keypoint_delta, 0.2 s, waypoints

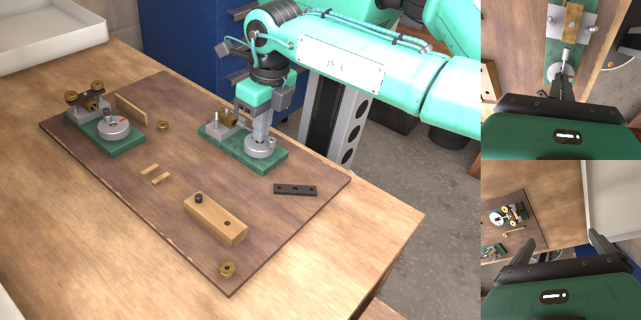R -411 234 842, 0 100 0, -68 0 73, 110. L 62 447 575, -1 100 1, 68 0 73, 4. Camera 518, 3 67 74, 100 -5 0

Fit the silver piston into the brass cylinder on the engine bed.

R500500500500500500500500500 L498503503496501494503500500
